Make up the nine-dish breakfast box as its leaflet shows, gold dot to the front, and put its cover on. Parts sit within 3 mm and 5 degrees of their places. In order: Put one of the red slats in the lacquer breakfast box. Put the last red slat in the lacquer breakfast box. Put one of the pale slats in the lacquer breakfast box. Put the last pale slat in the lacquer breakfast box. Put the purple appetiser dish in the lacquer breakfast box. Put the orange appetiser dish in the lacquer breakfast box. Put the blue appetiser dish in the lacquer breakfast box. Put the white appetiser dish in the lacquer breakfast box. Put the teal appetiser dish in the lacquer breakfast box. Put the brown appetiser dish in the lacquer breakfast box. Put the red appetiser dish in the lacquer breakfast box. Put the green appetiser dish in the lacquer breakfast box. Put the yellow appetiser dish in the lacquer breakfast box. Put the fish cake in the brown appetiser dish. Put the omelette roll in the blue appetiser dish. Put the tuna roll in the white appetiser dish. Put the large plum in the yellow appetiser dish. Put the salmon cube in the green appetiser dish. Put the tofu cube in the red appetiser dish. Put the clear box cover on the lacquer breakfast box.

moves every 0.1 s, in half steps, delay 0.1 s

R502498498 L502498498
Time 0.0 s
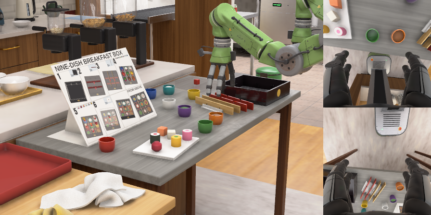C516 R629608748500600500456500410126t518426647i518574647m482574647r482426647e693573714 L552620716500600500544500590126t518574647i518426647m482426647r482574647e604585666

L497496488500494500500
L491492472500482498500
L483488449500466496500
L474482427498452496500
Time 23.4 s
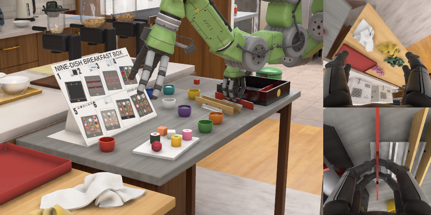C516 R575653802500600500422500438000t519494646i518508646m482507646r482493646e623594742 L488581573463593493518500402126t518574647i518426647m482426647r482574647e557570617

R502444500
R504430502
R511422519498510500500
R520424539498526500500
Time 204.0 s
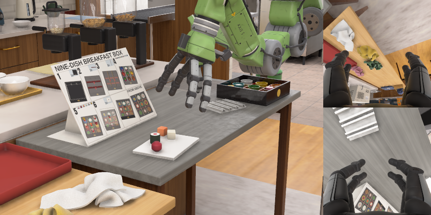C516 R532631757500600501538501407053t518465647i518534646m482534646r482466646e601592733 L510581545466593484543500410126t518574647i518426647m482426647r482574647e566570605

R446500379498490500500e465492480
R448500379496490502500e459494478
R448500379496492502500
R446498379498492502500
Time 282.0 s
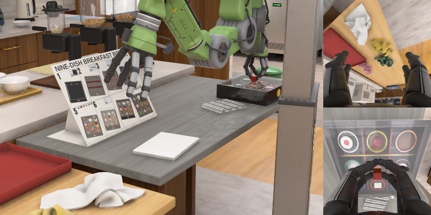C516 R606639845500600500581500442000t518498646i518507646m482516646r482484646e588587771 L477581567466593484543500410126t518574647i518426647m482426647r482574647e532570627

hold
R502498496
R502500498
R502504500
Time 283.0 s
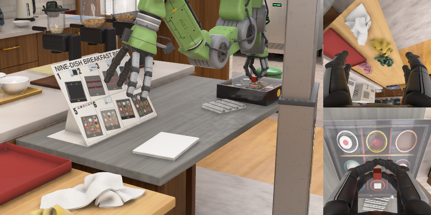C516 R606640845500600500581500442000t518495645i518506645m482516646r482484646e588588771 L477581567466593484543500410126t518574647i518426647m482426647r482574647e532570627

Rt500482502i500520502m500511501r500489501
Rt500483502m500512501r500488501
Rm500507501r500493501
Rm500502500r500498500
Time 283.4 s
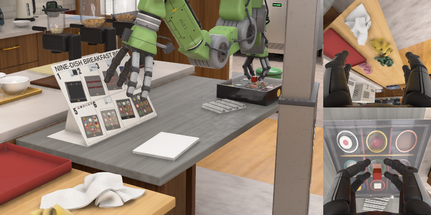C516 R606640845500600500581500442032t518476647i518524647m482527647r482473647e588588771 L477581567466593484543500410126t518574647i518426647m482426647r482574647e532570627

Rm500499500r500501500
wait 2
R500482498
R500462500
R502438500
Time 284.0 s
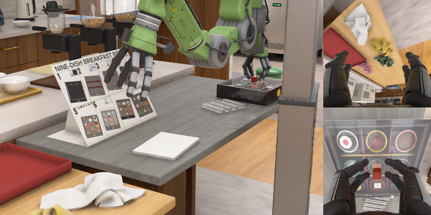C516 R606639845500600500581500442037t518474647i518526647m482527647r482473647e588587771 L477581567466593484543500410126t518574647i518426647m482426647r482574647e532570627

R502422500
R502416500
R500420502
R500438502
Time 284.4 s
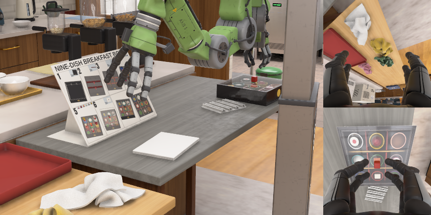C516 R606623845500600501581500442037t518474647i518526647m482527647r482473647e588581772 L477581567466593484543500410126t518574647i518426647m482426647r482574647e532570627

R502460502
R502480502
hold
hold
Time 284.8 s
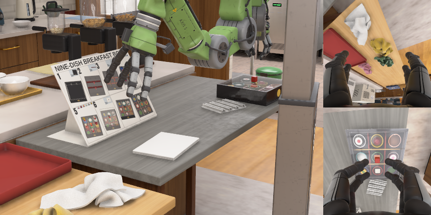C516 R606614845500600500581500442037t518474647i518526647m482527647r482473647e589575774 L477581567466593484543500410126t518574647i518426647m482426647r482574647e532570627

hold
hold
hold
hold
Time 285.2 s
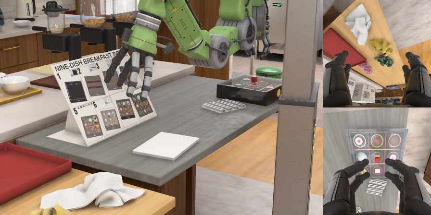C516 R606614845500600500581500442037t518474647i518526647m482527647r482473647e589575774 L477581567466593484543500410126t518574647i518426647m482426647r482574647e532570627

hold
hold
hold
hold
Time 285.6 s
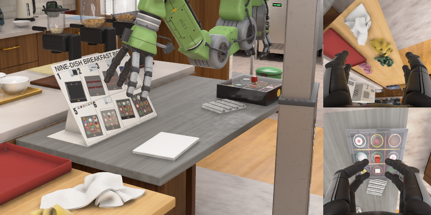C516 R606614845500600500581500442037t518474647i518526647m482527647r482473647e589575774 L477581567466593484543500410126t518574647i518426647m482426647r482574647e532570627

done
